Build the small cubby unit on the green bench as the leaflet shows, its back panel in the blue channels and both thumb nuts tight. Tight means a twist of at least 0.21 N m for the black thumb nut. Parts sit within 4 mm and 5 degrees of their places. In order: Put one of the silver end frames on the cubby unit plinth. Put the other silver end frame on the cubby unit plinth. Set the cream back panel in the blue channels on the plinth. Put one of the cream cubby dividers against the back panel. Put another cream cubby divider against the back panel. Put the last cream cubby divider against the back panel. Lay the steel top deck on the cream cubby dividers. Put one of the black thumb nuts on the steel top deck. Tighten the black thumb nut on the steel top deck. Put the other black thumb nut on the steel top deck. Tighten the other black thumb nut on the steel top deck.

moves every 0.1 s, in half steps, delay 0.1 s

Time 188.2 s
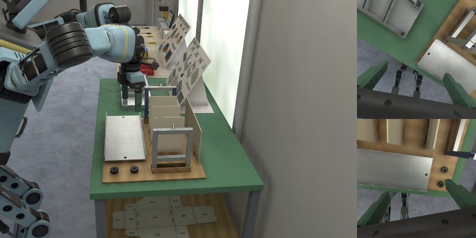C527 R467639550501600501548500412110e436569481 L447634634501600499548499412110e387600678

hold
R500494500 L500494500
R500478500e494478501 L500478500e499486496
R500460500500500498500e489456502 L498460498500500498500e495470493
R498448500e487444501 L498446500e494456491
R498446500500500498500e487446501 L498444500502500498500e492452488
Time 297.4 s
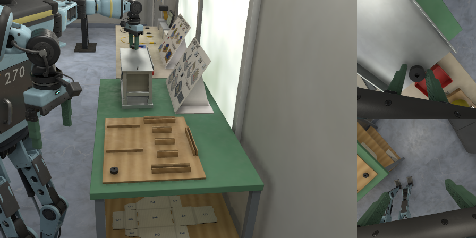C527 R432614446501600500469500405110e359539429 L449644738498600499433499574037e386586697

L500500500500406500500
L500500500500388500500
L500500500500384500500
L500500500500384500500e498504500
L500500500500384500500
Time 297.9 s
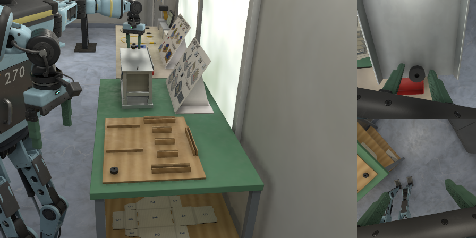C527 R432614446501600500469500405110e359539429 L449644738498600499400498503047e386585697

L500500500500384500500
L500500500500384500500
L500500498500384500500
L500500500500384500500e500504500
L500500500500384500500
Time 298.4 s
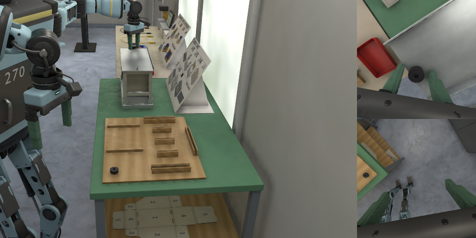C527 R432614446501600500469500405110e359538429 L449644738498600499453498412047e386584697

L500500500498384500500
L500500500500384500500
L500500500500384500500
L500500500500384500500
L500500500500384500500e498502500
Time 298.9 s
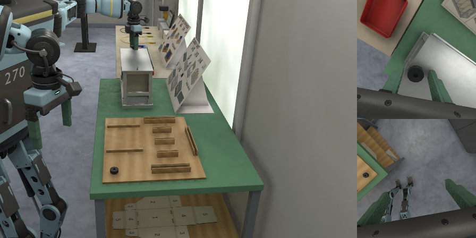C527 R432613446501600500469500405110e359539429 L449644738498600499558500418047e386584697

L500500500500384500500
L500500500500384500500
L500500500500384500500
L500500500500386500500e500504500
L500500500500384500500
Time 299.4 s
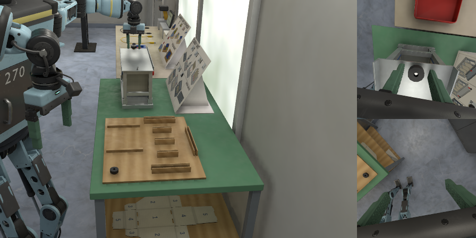C527 R432614446501600500469500405110e359538429 L449644738498600499599502515047e386584697

L500500500500384500500
L500500500500384500500
L500500500500384500500
L500500500500384500500
L500500500500392500475e496502499
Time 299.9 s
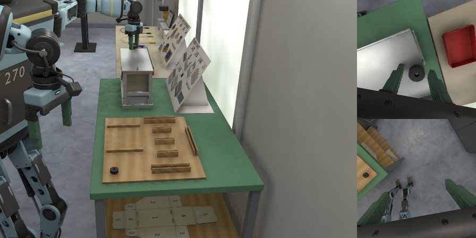C527 R432614446501600500469500405110e359538429 L449644738498600499530502595047e386583697

L500500500500434500500
L500500500500478500500
hold
L500500500500508500500
L500500500500550500493
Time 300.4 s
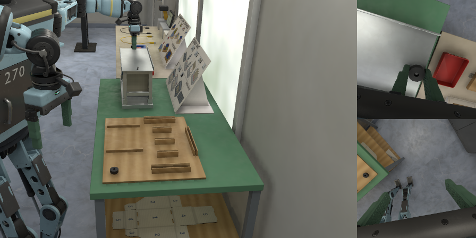C527 R432614446501600500469500405110e359538429 L449644738498600499479501598028e386583697

L500500500500594500504
L500500500500612500500
L500500500500614498500
L500500500500616498500e496508501
L500500500500616500500
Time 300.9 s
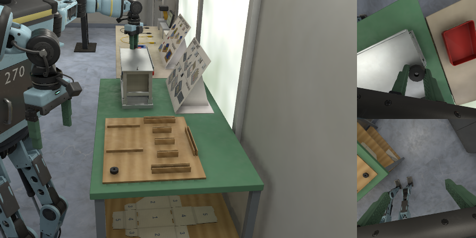C527 R432614446501600500469500405110e359538429 L449644738498600499556502583028e386583697

L500500500500616500500
L500500500500616498500
L500500500500616498500
L502500500500616498500
L502500500500616498500e498506500
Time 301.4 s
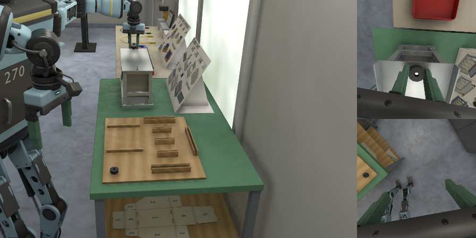C527 R432614446501600500469500405110e359538429 L449644738497600499599502487028e386584697

L502500500500616498500
L502500500500616500500
L502500500500616500500
L502500500498616498500
L502500500498616500500e502510500
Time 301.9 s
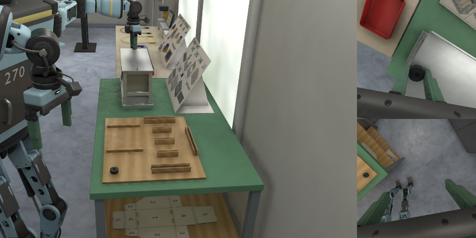C527 R432613446501600500469500405110e359538429 L449644738497600499533500406028e386584697

L502500498500616500500
L502500498500616500500
L502500498500616500500
L502500498498616500500
L502500498498616500500
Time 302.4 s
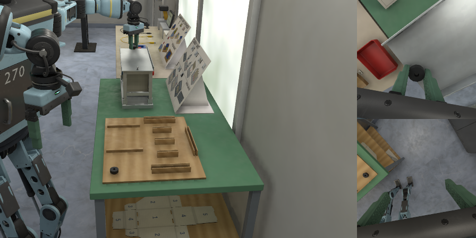C527 R432614446501600500469500405110e359538429 L449644738498600499430498428028e385585697

L502500498500616500500
L502500498500616500500e500506500
L500500498500616500500
L500500498500616500500
L500500500500608500500
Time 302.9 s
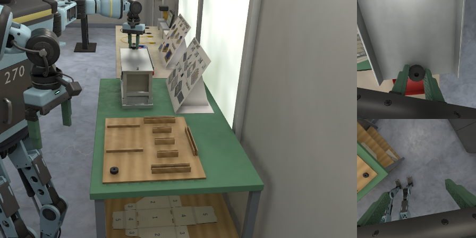C527 R432613446501600500469500405110e359538429 L449644738498600499405498530028e385585697

L500500500498566500500
L500500500498522500500
L500500500500504500500
hold
L500500500500500500510
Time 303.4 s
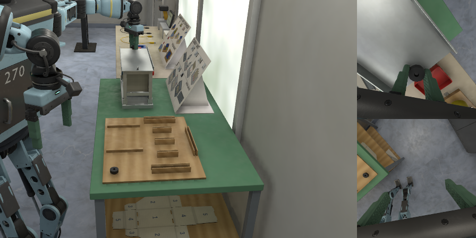C527 R432613446501600500469500405110e359538429 L449644738498600499432499574028e386585697

L500502500500500500509
hold
hold
L500500500500492500510
L500500500500450500500
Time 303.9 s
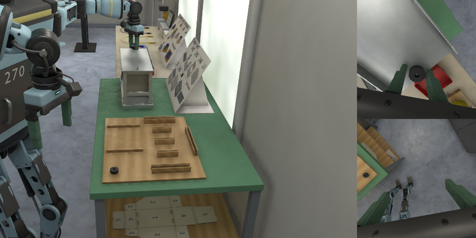C527 R432614446501600500469500405110e359538429 L449645738498600499432499574037e386585697

L500500500500406500500e500504500
L500500500500388500500
L498500500500384500500
L498500500500384500500
L500500500500384500500
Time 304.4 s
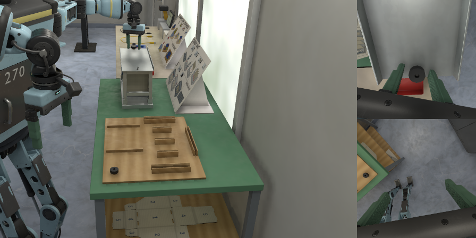C527 R432613446501600500469500405110e359538429 L449645738498600499400498502047e385585697

L502500500500384500500e502504500
L502500500500384500500
L500500500500384500500
L498500500500384500500
L500500500500386500500
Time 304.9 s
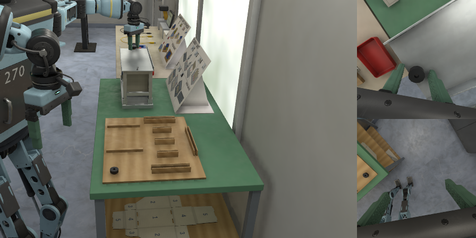C527 R432614446501600500469500405110e359538429 L449645738498600499454498411047e386585697

L500500500498386500500e504506501
L500500500498384500500
L500500500500382500500
L500500500500384500500
L500500500500386500500
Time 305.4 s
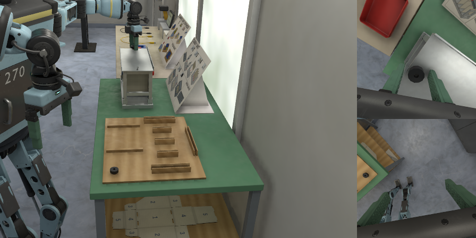C527 R432613446501600500469500405110e359538429 L449645738498600499559500419047e386585697

L500500500500384500500
L500500498500384500500
L500500500500384500500e500504500
L500500500500384500500
L500500500500384500500
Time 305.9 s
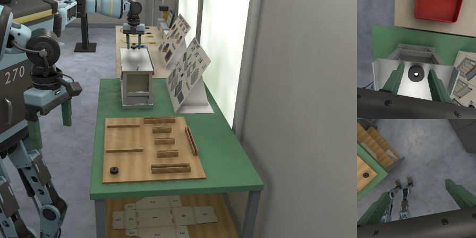C527 R432614446501600500469500405110e359538429 L449645738498600499599502516047e386584697

L500500500500384500500
L500500500500384500500
L500500500500384500500e500502500
L500500500500384500500
L500500500500392500475
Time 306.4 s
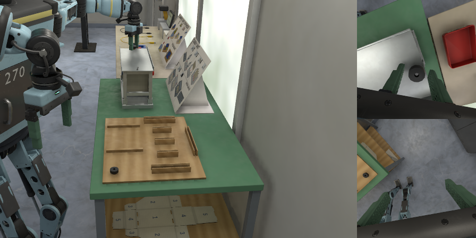C527 R432614446501600500469500405110e359538429 L449645738498600499530502595047e386584697

L500500500500434500500
L500500500500478500500
hold
L500500500500508500500
L500500500500550500493
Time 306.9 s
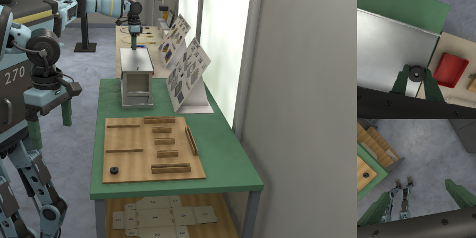C527 R432614446501600500469500405110e359538429 L449645738498600499478501598028e386583697

L500500500500594500504
L500500500500612500500
L500500500500614498500e496506501
L500500500500616498500
L500500500500616500500
